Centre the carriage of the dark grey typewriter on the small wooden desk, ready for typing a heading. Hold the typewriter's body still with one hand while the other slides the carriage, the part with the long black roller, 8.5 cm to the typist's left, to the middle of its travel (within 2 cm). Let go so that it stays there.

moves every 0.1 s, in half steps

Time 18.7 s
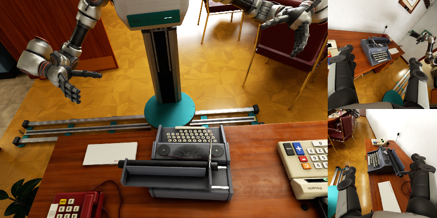C550 R414627391591528469476477406126t500425645i523574647m500574647r477574647e350661478 L593618422429525435430462561126t500576645i523426647m500426647r477426647e616649527

hold
Re489492504
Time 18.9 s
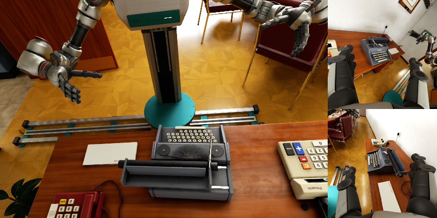C550 R414627391591528469476477406126t500425645i523574647m500574647r477574647e350661478 L593618422429525435430462561126t500576645i523426647m500426647r477426647e616649527

Re473480509
Re464472512
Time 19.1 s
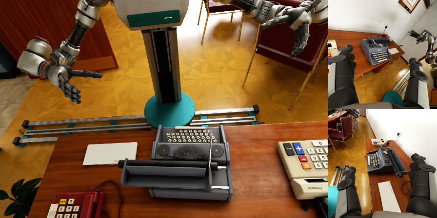C550 R414627391591528470476477406126t500425645i523574647m500574647r477574647e348659479 L593618422429525435430462561126t500576645i523426647m500426647r477426647e616649527

R503502501502502499500t500505500i500495500m500495500r500495500e469476514 L495500497t500495500i500505500m500505500r500505500
R509508503504508501500t500510500i500490500m500490500r500490500 L487504494501498497500t500489500i500511500m500511500r500511500
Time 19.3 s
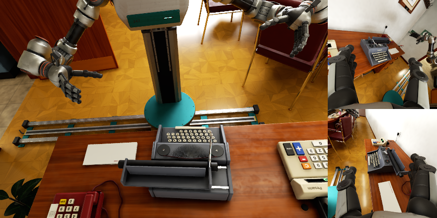C550 R415628391591529469474478406125t500428645i523570647m500570647r477570647e344656481 L592618421429526434430462561125t500573645i523430647m500430647r477430647e616649527

R521516508507514502500t500511500i500489500m500489500r500489500 L477508486504494494500t500488500i500512500m500512500r500512500
R536524514512522505500t500510499i500489499m500489499r500489499 L461514477507492489500t500490500i500511500m500511500r500511500
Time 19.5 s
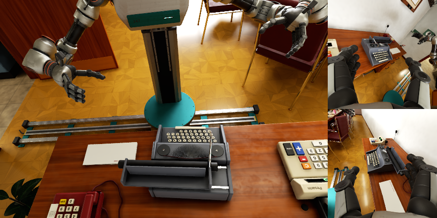C550 R418630392588531464469481407110t500435646i523562647m500562647r477562647e343656483 L589620419431529433428463558109t500565645i523438647m500438647r477438647e616648527

R548532518514528506500t500507499i500489499m500489499r500489499 L446518469508490487500t500493500i500511500m500511500r500511500
R553536521514530504500t500506500i500489500m500489500r500489500 L438520463510490486500t500494500i500511500m500511500r500511500
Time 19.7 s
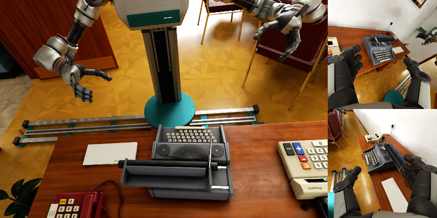C550 R423634394583535456459485410098t500439645i523555646m500555646r477555646e344658485 L583622415436535432424464554098t500561646i523445647m500445647r477445647e618646526

R557540520516532503500t500506500i500488500m500488500r500488500 L435522460510490486500t500494500i500511500m500511500r500511500
R559542519516532505500t500507500i500487500m500487500r500487500e550550505 L434524458510488486500t500493500i500511500m500511500r500511500
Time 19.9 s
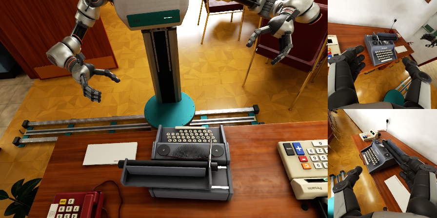C550 R429638397576539449448490415088t500442645i523548647m500548647r477548647e347662487 L575625411440541431420467550088t500558646i523451647m500451647r477451647e620641524

R559542519516532505500t500508500i500488500m500488500r500488500 L434524458510488486500t500492499i500511500m500511500r500511500
R558542517516534505500t500509499i500488500m500488500r500488500 L434524458510490486500t500491499i500512500m500512500r500512500
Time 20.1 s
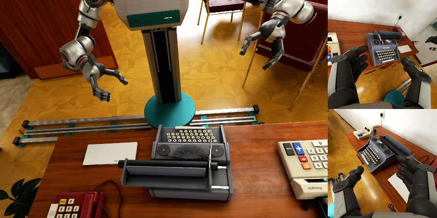C550 R436643399569544443439494421076t500446645i523541647m500541647r477541647e354668487 L568627406445547431416469545077t500553645i523458647m500458647r477458647e624634521

R553538514516530505500t500510499i500495500m500495500r500495500 L440522463509490489500t500490500i500512500m500512500r500512500e535392457
R544532511512524505500t500511500i500495500m500495500r500495500 L450520470507492489500t500490500i500510500m500510500r500510500e524400457
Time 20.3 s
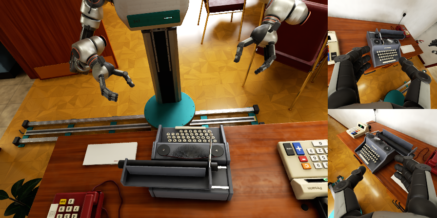C550 R441647400562549439431497428067t500452645i523537647m500537647r477537647e362674486 L562630402450552431413471541065t500548645i523465647m500465647r477465647e628622516

R534526508509520503500t500511500i500496500m500496500r500496500e573538499 L460518475506492492500t500490500i500505500m500505500r500505500e509438455
R532526509509520503500t500510500 L465516476506492492500t500490500i500503500m500503500r500503500e497496451
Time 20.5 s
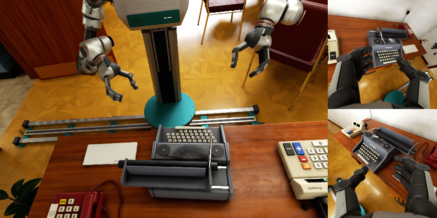C550 R445650401557551436426499433058t500458645i523534647m500534647r477534647e370677486 L558632400454555430411473538056t500542645i523468647m500468647r477468647e629615511

R541534510512524505500t500502500i500498500m500498500r500498500 L459522469508492491500t500489500
R551542509516530505500t500510499i500493499m500493499r500493499 L445528459509490489500t500498499i500503499m500503499r500503499
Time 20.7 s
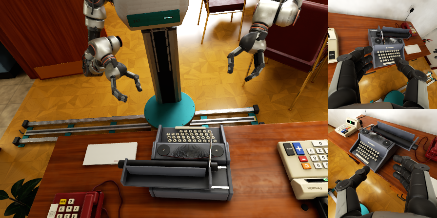C550 R449654402549556433419501441055t500461645i523533647m500533647r477533647e378681486 L553635396458558431409475534050t500537645i523469647m500469647r477469647e627620503

R555548507518532505500t500504500i500499500m500499500r500499500 L438532453510490486500t500490498i500507499m500507499r500507499
R555550507516532505500t500502500i500499500m500499500r500499500 L438530453510490484500t500496500i500501500m500501500r500501500
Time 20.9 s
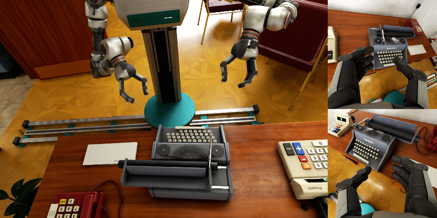C550 R455660403540561432413503452048t500465645i523531646m500531646r477531646e388684486 L547639390464563432407479530043t500534644i523473646m500473646r477473646e621629492

R552552506516532505500t500501500i500502500m500502500r500502500 L440532456510488484500t500492499i500502500m500502500r500502500
R550552505516532505500 L442534456510488486500t500499500i500497500m500497500r500497500
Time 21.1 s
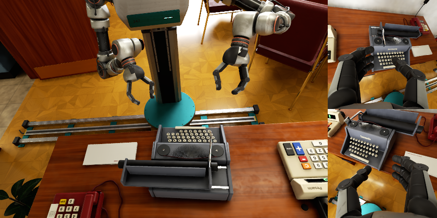C550 R461666404530566431407504463049t500465645i523531646m500531646r477531646e398686487 L540642385470568432405483525040t500531644i523473646m500473646r477473646e615634481

R549556501516532505500 L445538455510490486500e439518417
R547558495516532505500e570500501 L449540453510490484500
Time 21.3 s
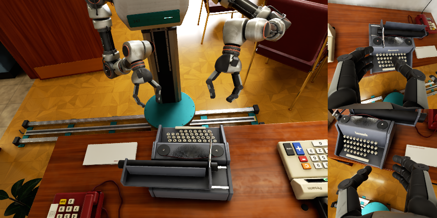C550 R466672404521571433403504475049t500465645i523532646m500532646r477532646e407686488 L535647380476572434403487521042t500531644i523471646m500471646r477471646e608636471

R539558490516532505500e564496496 L455544452510488484500
R533558485516532505500e563494494 L459546452510488486500
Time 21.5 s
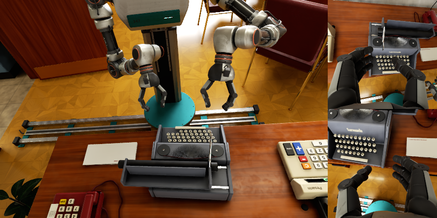C550 R470679403511575435401503487049t500465645i523532646m500532646r477532646e414686488 L530652375484575436402492516043t500531644i523470646m500470646r477470646e601638463

R524554482516530505500e556490490 L468544460510490486500
R517546480516528503500e538486479 L478542465508490487500
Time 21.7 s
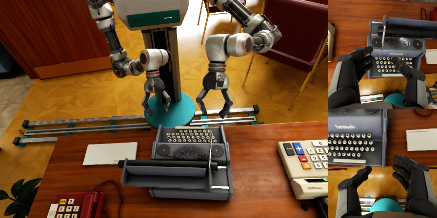C550 R472684400502579439400502499049t500465645i523532646m500532646r477532646e421685487 L527657370490579439401496512043t500531644i523470646m500470646r477470646e595639457

R507532483511522503500e517486474 L488532475506492492500
R503520489507514502500e505490477 L493520483504494494500
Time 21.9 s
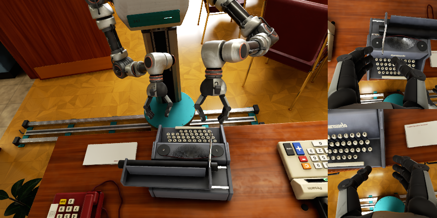C550 R472688399497582442400500507049t500465645i523532646m500532646r477532646e423683484 L526660368494580440400499509043t500531644i523470646m500470646r477470646e591639454

R500508494504506501500e502494487 L498508492
R499502498e501498496
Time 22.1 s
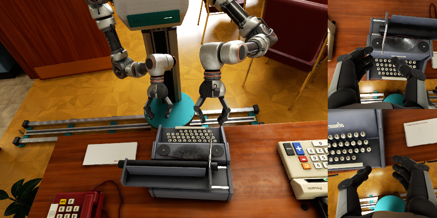C550 R472688398495582444400500508049t500465645i523532646m500532646r477532646e423683482 L526661367495580441400500508043t500531644i523470646m500470646r477470646e589639453

R500500500500500500500
hold
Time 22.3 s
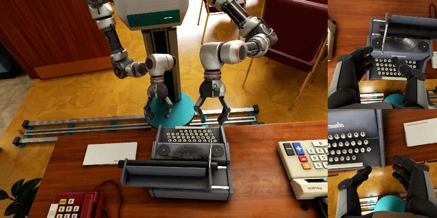C550 R472688398495582443400500508049t500465645i523532646m500532646r477532646e423683482 L526661367495580441400500508043t500531644i523470646m500470646r477470646e589639453

Rt500502500i500498500m500498500r500498500 L500502500t500499500i500502500m500502500r500502500
R498506494t500505500i500496500m500496500r500496500 L501508496t500496500i500505500m500505500r500505500
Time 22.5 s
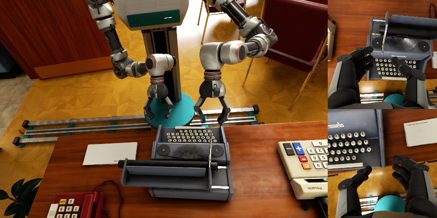C550 R472689398495582443400500508048t500466645i523531646m500531646r477531646e423683482 L526661367495580441400500508042t500531644i523471646m500471646r477471646e589639453

R499514490i500496500m500496500r500496500 L501514489
R499522484t500505500i500496500m500496500r500496500 L500522485i500504500m500504500r500504500
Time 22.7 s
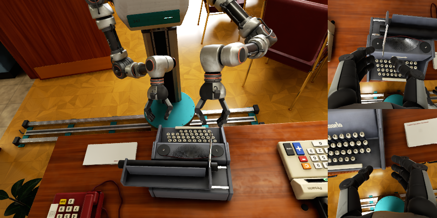C550 R472690397495582443400500508042t500469645i523529646m500529646r477529646e423683482 L526663366495580441400500508036t500528644i523474646m500474646r477474646e589640453

R498528480t500505500i500496500m500496500r500496500 L498528482t500496500i500504500m500504500r500504500
R498530480t500505500i500496500m500496500r500496500 L498530480502500499500i500504500m500504500r500504500
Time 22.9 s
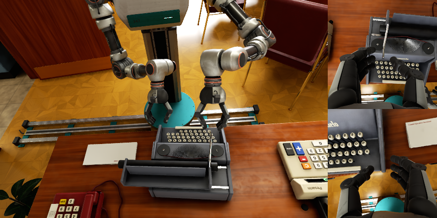C550 R472694394495582444400500508037t500471645i523526646m500526646r477526646e422683482 L526666364495581441400500508032t500527644i523476646m500476646r477476646e588641453

R498528482t500505500i500496500m500496500r500496500 L498528480t500496500i500504500m500504500r500504500
R499526484t500505500i500496500m500496500r500496500 L498524482i500504500m500504500r500504500
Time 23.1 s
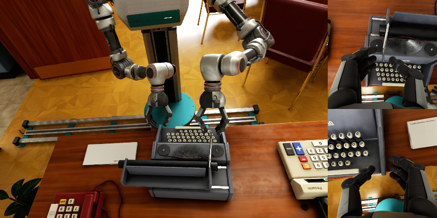C550 R472697392495582444400500508032t500474645i523524646m500524646r477524646e422683482 L526669361495581442400500508028t500525644i523479646m500479646r477479646e586641453

R499524484t500505500i500496500m500496500r500496500e491498492 L499522484t500497500i500504500m500504500r500504500
R498520486t500505500i500496500m500496500r500496500 L498520486t500497500i500504500m500504500r500504500
